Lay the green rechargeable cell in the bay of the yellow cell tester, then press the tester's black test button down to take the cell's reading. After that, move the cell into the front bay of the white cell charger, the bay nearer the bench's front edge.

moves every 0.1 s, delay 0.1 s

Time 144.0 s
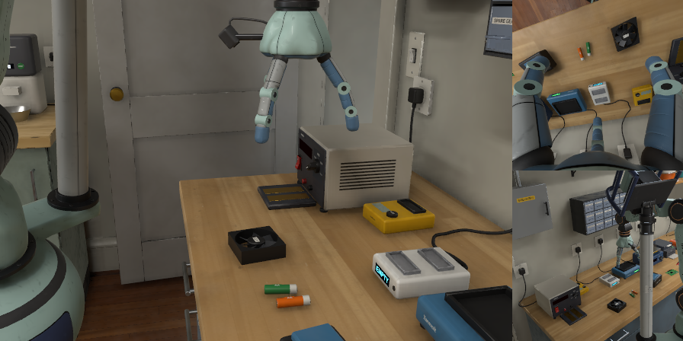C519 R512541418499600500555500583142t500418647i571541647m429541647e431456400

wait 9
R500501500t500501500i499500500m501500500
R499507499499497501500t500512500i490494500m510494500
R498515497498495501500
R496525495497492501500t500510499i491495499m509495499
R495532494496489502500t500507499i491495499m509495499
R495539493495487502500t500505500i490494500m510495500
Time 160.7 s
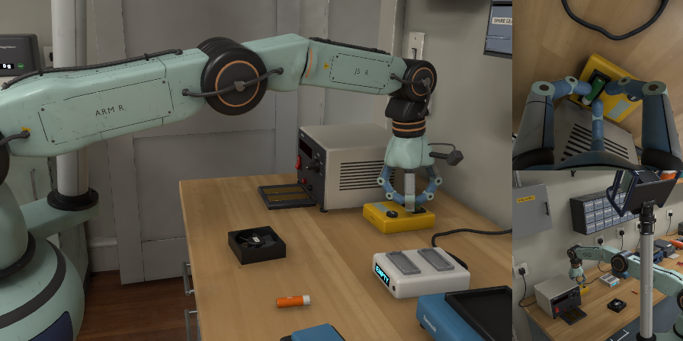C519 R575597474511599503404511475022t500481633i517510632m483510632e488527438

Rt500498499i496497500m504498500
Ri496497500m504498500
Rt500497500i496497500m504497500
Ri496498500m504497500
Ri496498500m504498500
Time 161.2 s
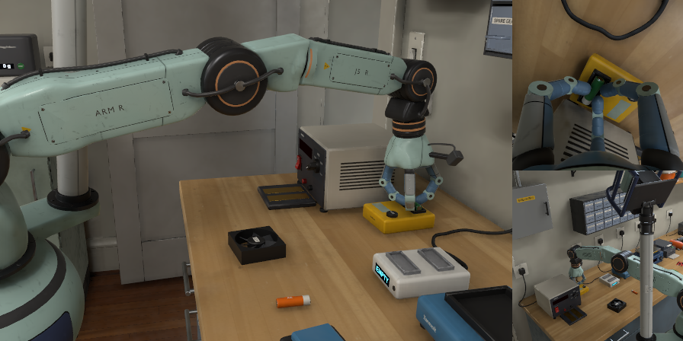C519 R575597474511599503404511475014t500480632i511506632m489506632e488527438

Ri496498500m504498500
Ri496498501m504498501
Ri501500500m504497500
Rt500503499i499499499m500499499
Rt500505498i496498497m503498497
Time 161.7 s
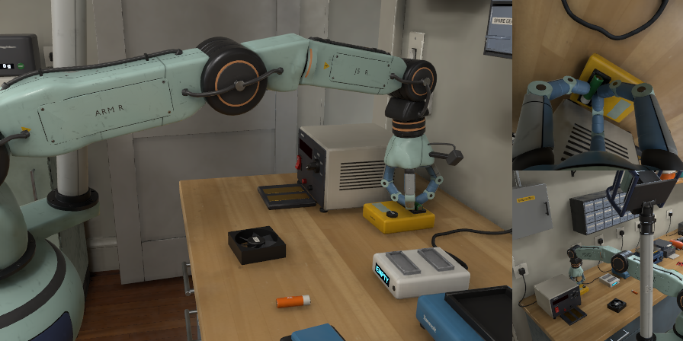C519 R575597474511599503404511475009t500479633i508504633m494504633e488527438

Rt500506497i495498496m503498496
Ri495497496m504497496
R500499500t500506497i494496496m505496496
R500496500i494495495m506495495
R500491499t500507497i493495495
R499487498500501500500
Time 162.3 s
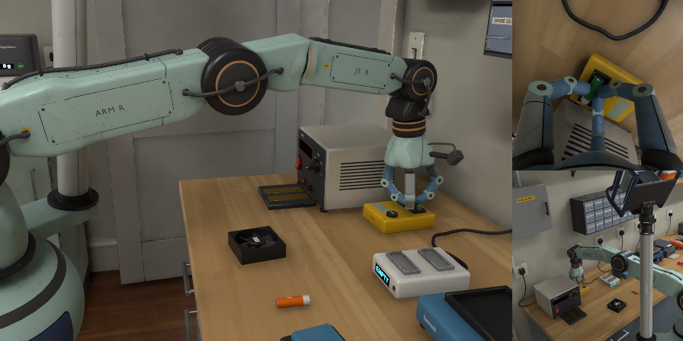C519 R575596474511599503404511475009t500480633i507505632m493505632e488527438

R498484495500507500500
R498481492500514501500
R496480488500522501500
R494480484500528501500
R493482480501534501500
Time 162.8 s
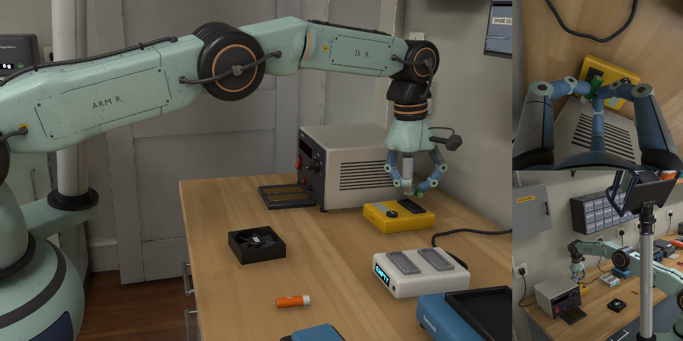C519 R574587470511599500401511495007t500480634i506504632m494504632e487520436

R492484477501539502500
R492487476501540502500
R492490476500541502500
R491492475501540502500
R491493474501540501500
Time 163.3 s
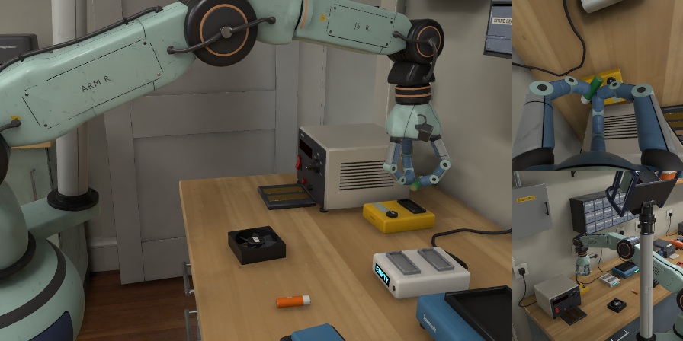C519 R570579458507600495422508562007t500480634i506504632m494504632e485508430

R491494474501540501500
R491496473501541501500
R492498473502541501500
R492498473502541501500
R491499473502541500500
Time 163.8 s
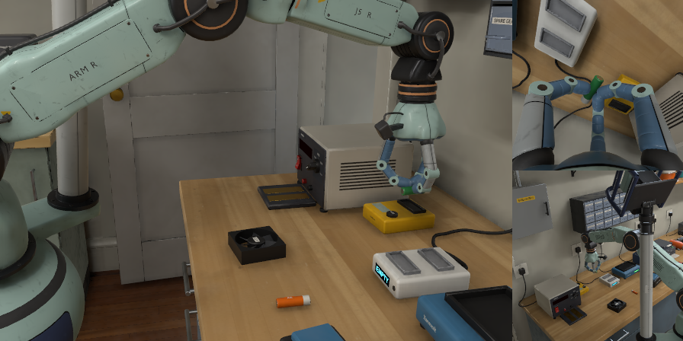C519 R565577443501600495487505599007t500480634i506504632m494504632e482498421

R491500473501541500500
R491501473501540500500
R491502473502540500500
R491502475502541499500
R492502477501540499500
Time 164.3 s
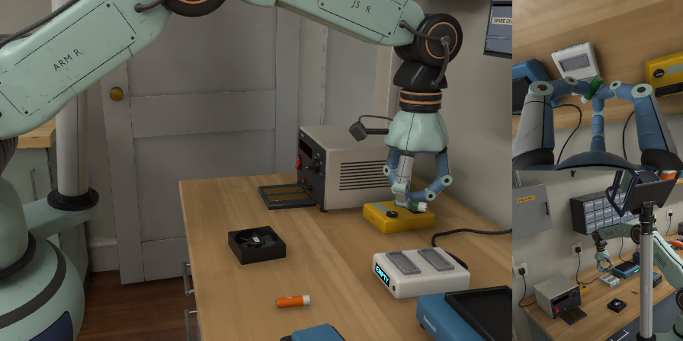C519 R560577428499600498561502580007t500480634i506504632m494504632e478491412

R493503481501536499500
R495503485501531500500
R496503489500525500500
R497502492500518500500
R499501496500509500500
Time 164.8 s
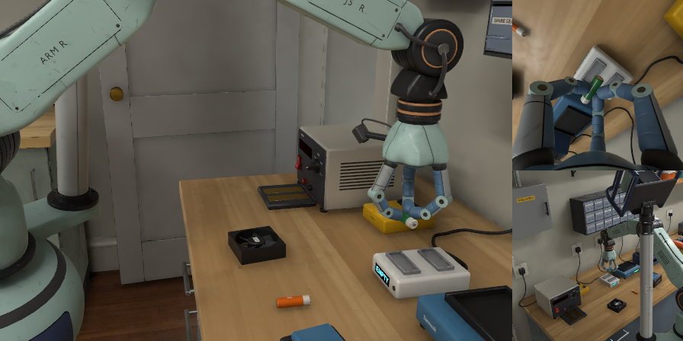C519 R556578419500600500596500528007t500480634i506504632m494504632e475486407

hold
hold
R500500500500500499500
hold
hold
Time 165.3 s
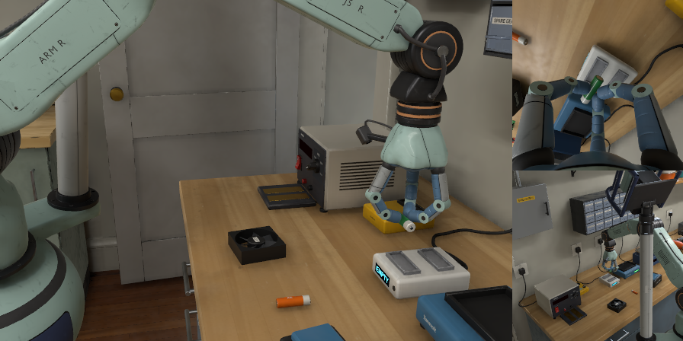C519 R556579418500600500598500520007t500480634i506504632m494504632e475486406

hold
R501507501
R502514501
R503520501
R503523500
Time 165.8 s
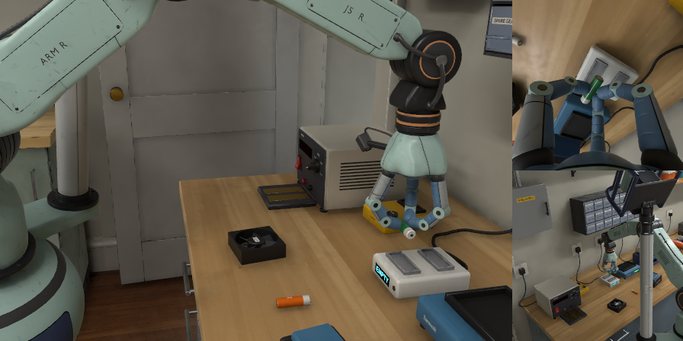C519 R557583418500600500598500520007t500480634i506504632m494504632e476487406

R502523500
R501520501500499500500
R501516501
R501512500
R500508500
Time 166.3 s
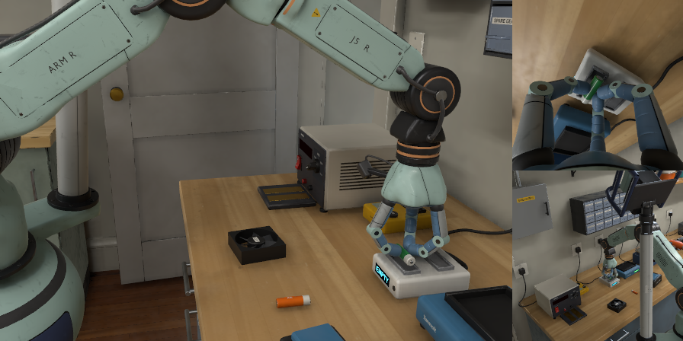C519 R558594418500600500598500520007t500480634i506504632m494504632e480492407

R499505500
R500502500
hold
hold
Rt500507496m505496496
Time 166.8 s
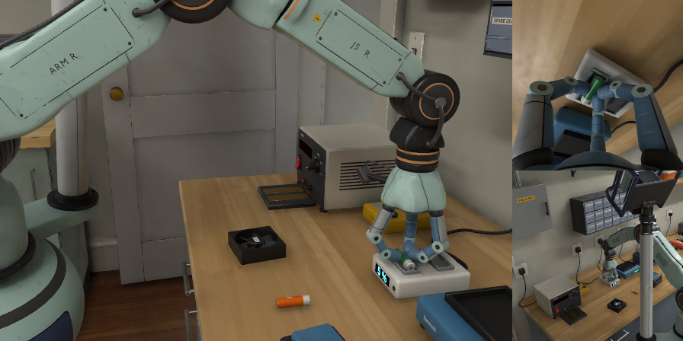C519 R557595418500600500598500520007t500480634i506505632m494505632e480493407

Rt500503497i500499498m499499498
Rt500495500i512506500m488506501
Rt500490500i517508500m481510501
Rt500489502i518510502m482510502
Rt500493501i511506501m489506501
Rt500496501
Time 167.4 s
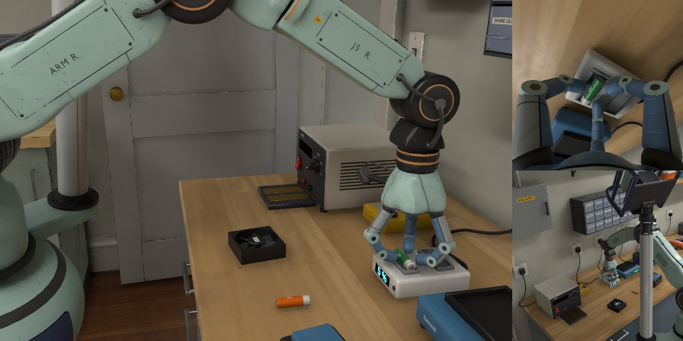C519 R557596418500600500598500520035t500472633i521512632m478513632e481493407

R500496500t500499500
R499491500t500501499
R498484500
R496477500t500501499
R492470499
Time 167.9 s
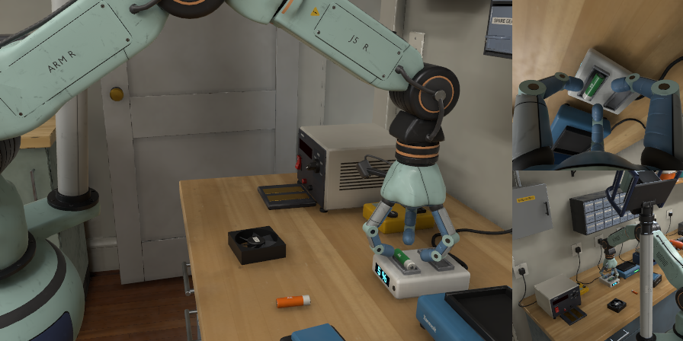C519 R557592418500600500598500520044t500469633i526515633m474515633e479491407

R486465498
R480463497
R475464497
R475471497
R478478497
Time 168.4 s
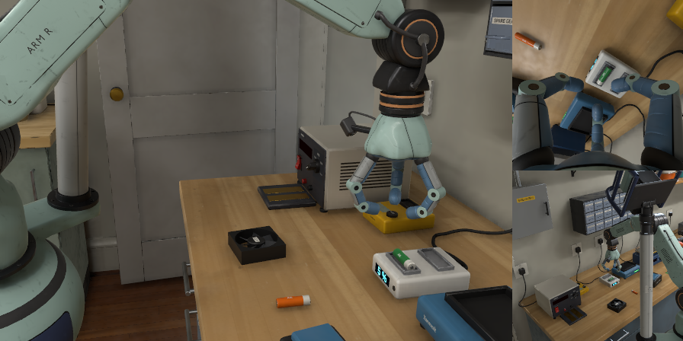C519 R548573417501600500598499520044t500470633i526515633m474515633e468478405

R483486498
R487491499
R493495499
hold
hold
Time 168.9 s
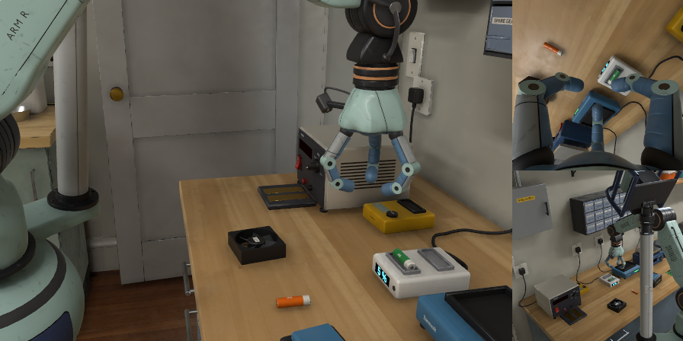C519 R540566416501600500598499520044t500470633i526515633m474515633e459471403

hold
hold
hold
hold
hold
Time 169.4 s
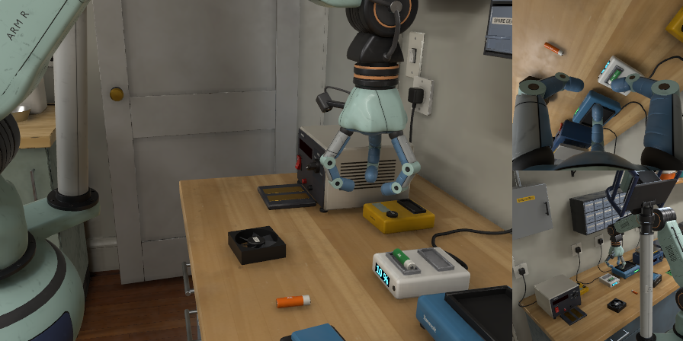C519 R540566416500600500598500520044t500470633i526515633m474515633e460471403

hold
hold
hold
hold
hold
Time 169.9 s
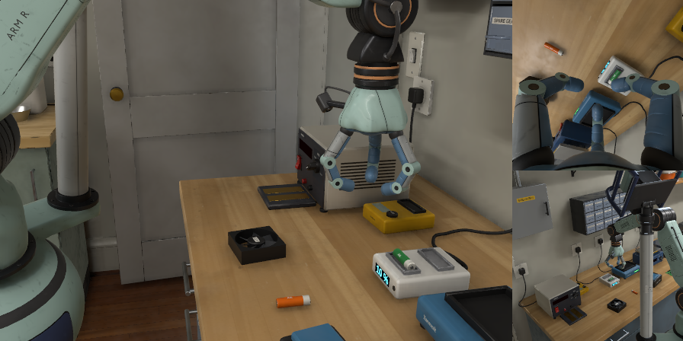C519 R540566416500600500598500520044t500470633i526515633m474515633e460471403

done
